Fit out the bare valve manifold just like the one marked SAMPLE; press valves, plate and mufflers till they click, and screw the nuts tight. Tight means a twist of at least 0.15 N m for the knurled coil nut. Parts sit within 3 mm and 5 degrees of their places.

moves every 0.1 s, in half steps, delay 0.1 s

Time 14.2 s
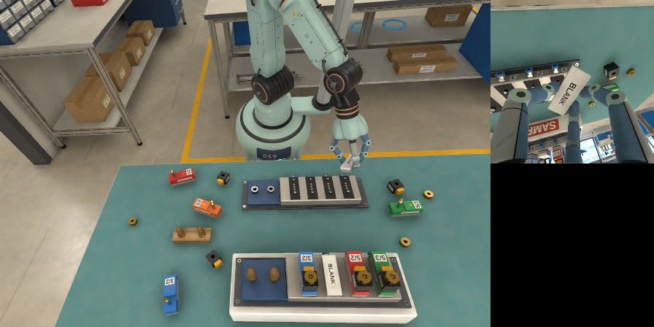C549 R566665388520593468581466453028t500470647i515511645m486512645e508558463

R423494468510454533500
R424500467525458532500
R429508467535460529500
R441520472533468521500
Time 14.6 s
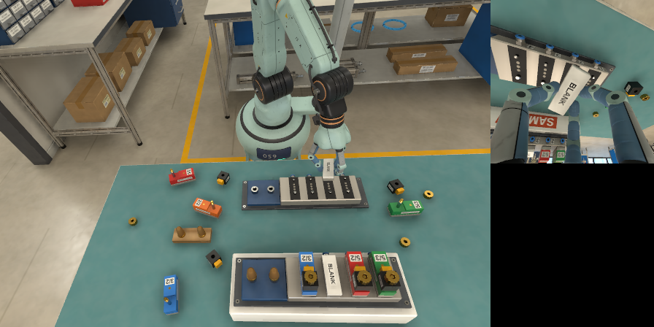C549 R549664382508598483598489482028t500470647i515511645m486512645e511558462

R452530477525476514500
R471532488514484506500
R489528497505492502500
R497516499
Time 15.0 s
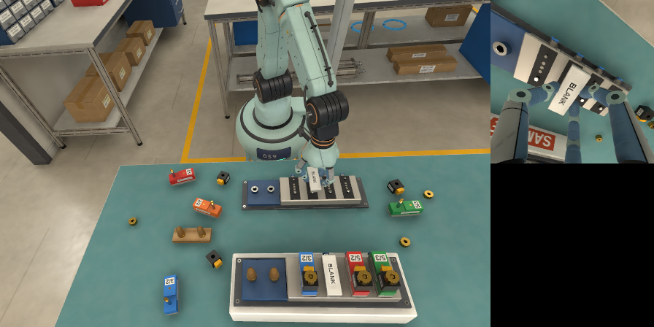C549 R540671378502600500600498498028t500470647i515511645m486512645e516561448

R500504500499500503500
hold
hold
R500502500
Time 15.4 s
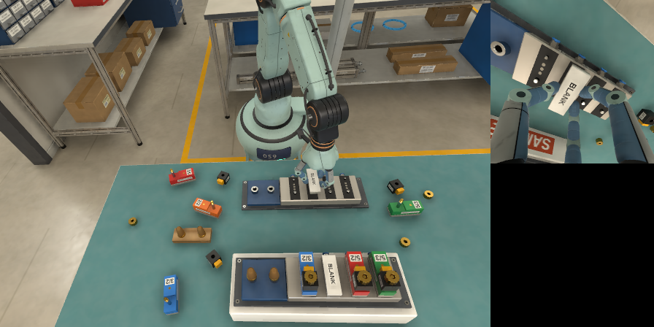C549 R540672378501600499600499498028t500470647i515511645m486512645e516561447

R499506498501502502500
R499508498500502504500
R498510496501502506500
R498510496501502506500
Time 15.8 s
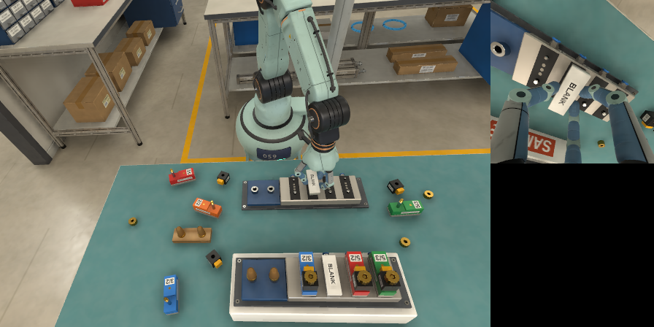C549 R540673378498600500600502497028t500470647i515511645m486512645e517562446

R499512498501502506500
R500512500
R500510500
R500510500
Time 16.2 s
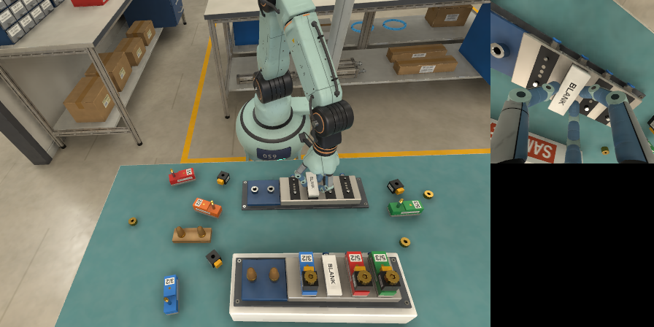C549 R540675378496600500600504496028t500470647i515511645m486512645e517562444

R500512500
R500512500
R498510501m504493497
R498512501
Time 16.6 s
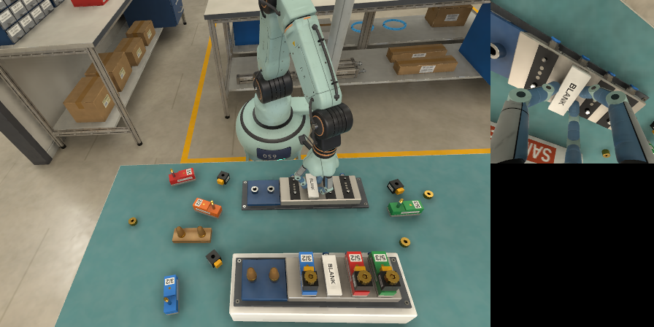C549 R540677377496600500600504496028t500470647i515511644m486512645e518563443

R500500500
hold
hold
hold
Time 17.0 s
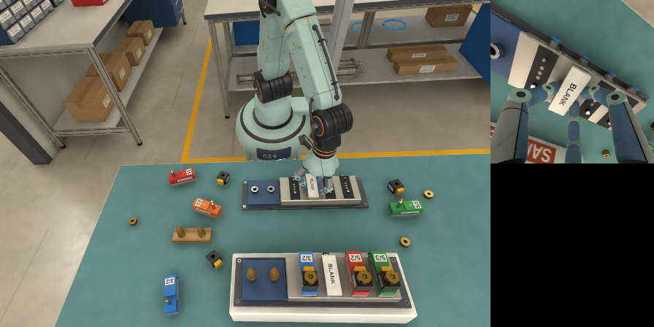C549 R539677377495600500600505496028t500471647i514512644m486512645e518563443

hold
hold
R500498500i497493498m504492497
R500496500
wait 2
Rt500508497i498495498m504494497
Rt500503499i499498499m501498499
Rt500499500i501501500m499501500
R498500501t500497500i503502500m497502500
Rt500495500i505502500m495502500
Rt500494500i512504501m487504501
Rt500499500i512504502m486504502
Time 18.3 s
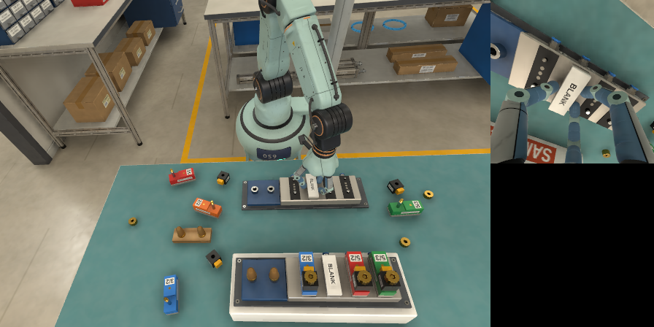C549 R539677377496600500600504496035t500467647i517514645m484514645e518563443

Rt500502499i508502501m491502501
R500496500t500503500
R501482502500502500500
R504466500497504499500
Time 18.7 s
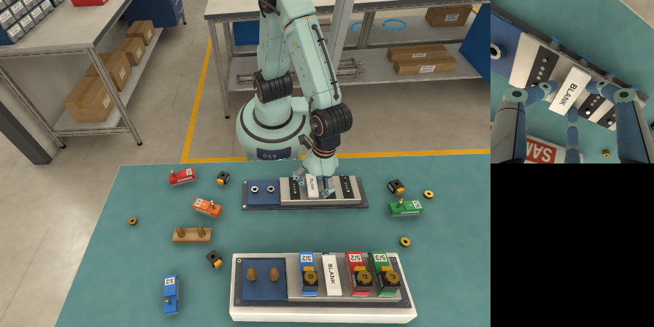C549 R539676378496600500600505496050t500467647i528517646m472517646e517562444

R516452496488512495500
R528444492478524489500t500498500i503501501m498501501
R541450488469532480500
R551462485465534475500m498501500
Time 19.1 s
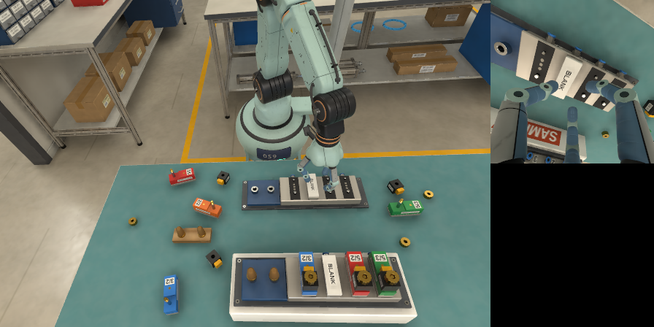C549 R544666376501599489598497483051t500466647i529517647m471517647e514560454

R559472483470538473500
R564480480480542470500
R569484478492546472500
R573486476502550474500
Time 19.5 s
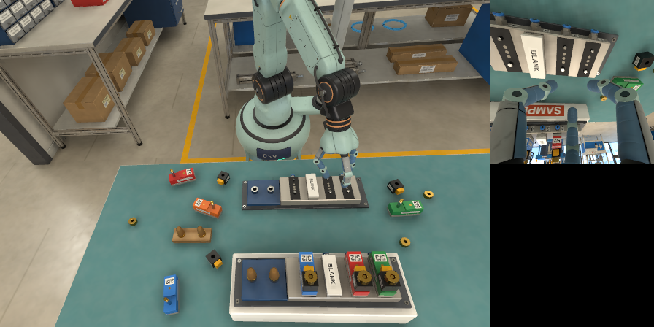C549 R556660372512594469588475460054t500465647i530517647m470518646e512559458

R577490474507552474500
R575494475510550475500
R575496475511550474500
R573496476512550476500
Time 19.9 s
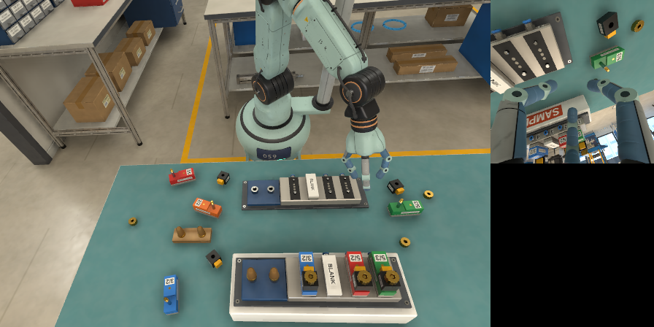C549 R572658366517593467561464430054t500465647i530517647m470518646e517560451

R572498474519548485500
R572502474529544496500
R572508474537540506500
R566514475539536514500
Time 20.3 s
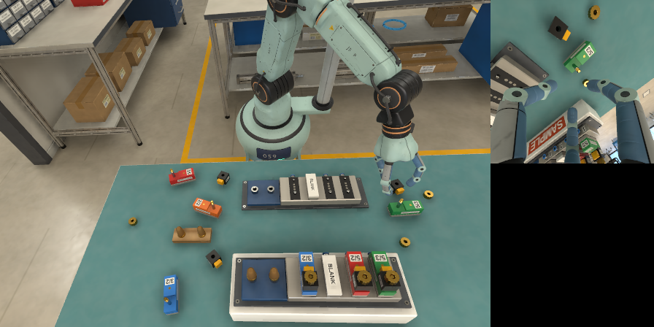C549 R590658360514597478524475406054t500465647i530517647m470518646e531568434

R556524478532530515500
R544532482525524514500
R527532491514516509500
R512528496506508503500
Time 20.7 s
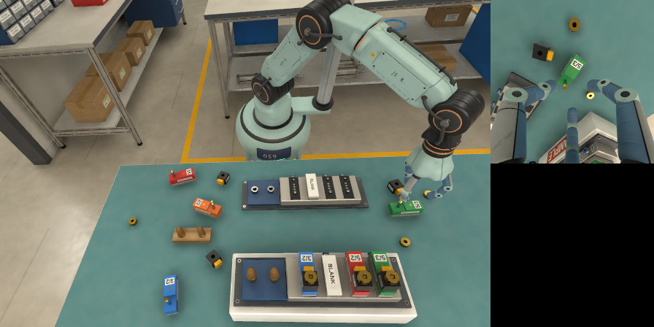C549 R601663357500600499505499400054t500465647i531517647m470518646e546580421

R502514499
hold
R500500500
hold
R500502500
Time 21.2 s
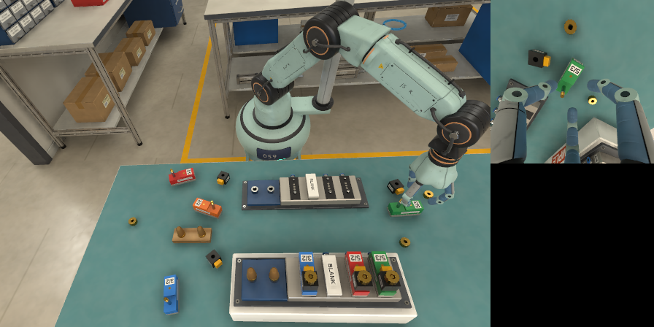C549 R601666357500600500503500400054t500465647i531517647m470518646e546581420

R497518499
R495536498
R497546499
R500548500
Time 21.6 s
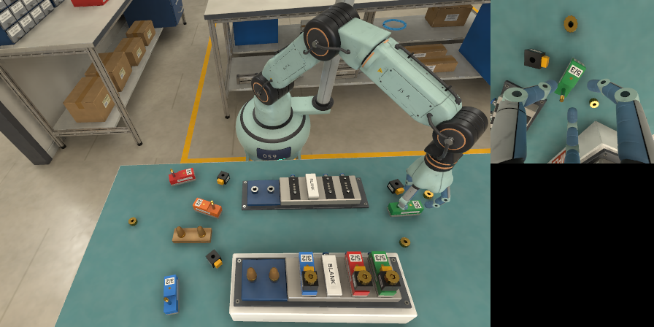C549 R601672356500600500503500400054t500465647i531517647m470518646e547583419

R500544500
R500538500497500499500t500507500i494497500m505497500
R500530500t500513500i489494500m510494500
R500524500500500500500t500513499i489494499m510494500
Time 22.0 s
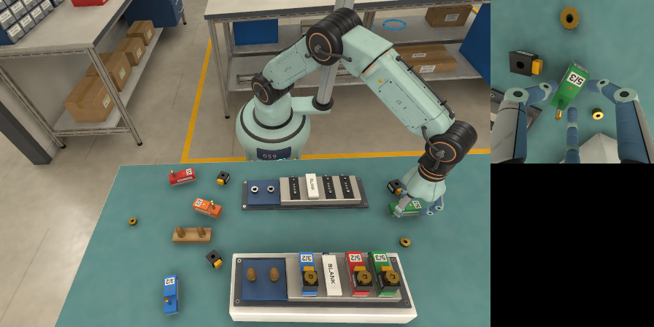C549 R601681356500600499503499400044t500471647i526515647m473516647e548585417

R499514498t500502499i488493499m510494500
Rt500499499i501499499m510493500
Rt500507498i498497498m502497498
Rt500512497i496495497m502496497
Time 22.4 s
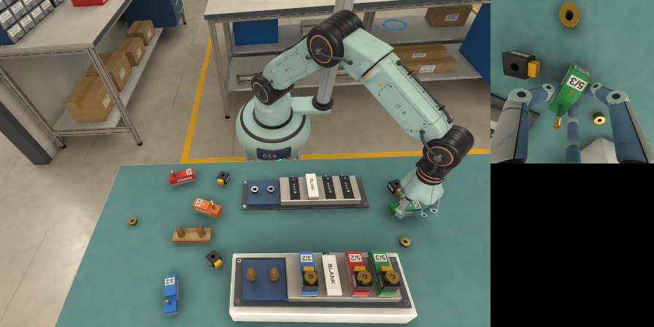C549 R601683356500600500503500400035t500470647i520513647m482513648e548585416

Rt500516495i490492495m505494495
R500500500i491492496m506492496
Rt500512496i493491496
hold
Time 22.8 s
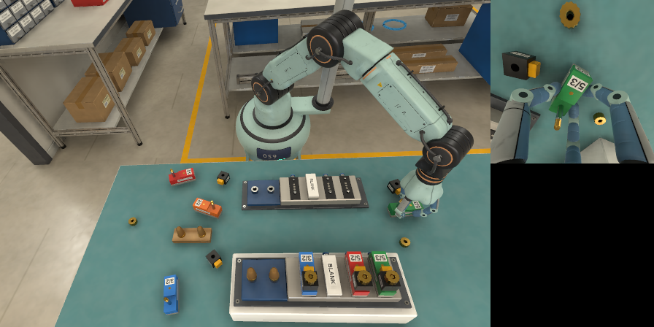C549 R601683356500600500503500400032t500472647i518513646m482514646e548585416

Ri495490497m505491496
hold
R500498500i492492496m507493496
R500486500497496499500
R498472501496490497500
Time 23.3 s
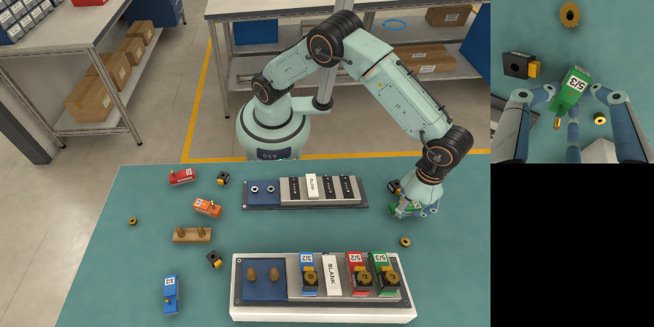C549 R601683356500600500503500400032t500472647i518513646m482513645e548585416

R490458507490480494500
R481448512481470490500
R470448520474460489500
R463454524473454491500t500513496i495492497m504493498
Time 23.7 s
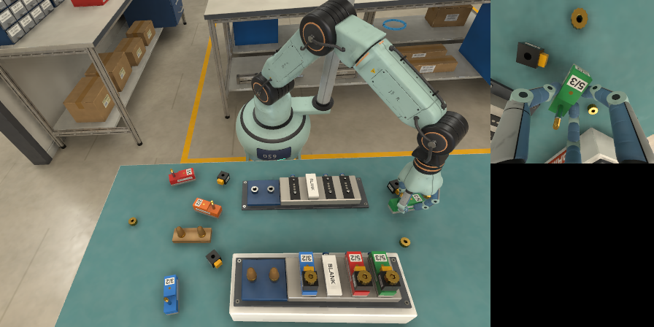C549 R599675357505600492517491402030t500472647i516513645m483513645e543578422

R459462526481450498500
R455468526488446506500
R455472526492446511500
R453476527493446513500
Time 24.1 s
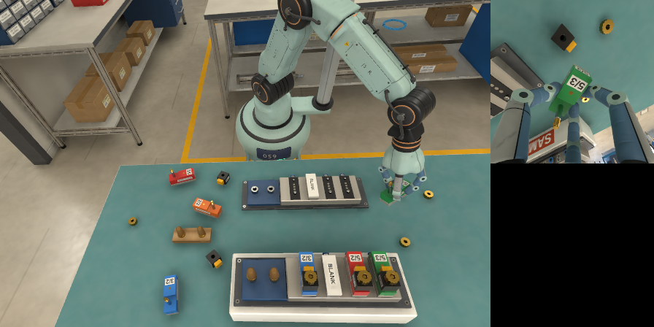C549 R590666362513597480552476418030t500472648i516513645m483513645e531568434

R454480528495446512500
R452482529496444513500t500513495i495491496m504492497
R449484528498444517500
R451488527502448517500
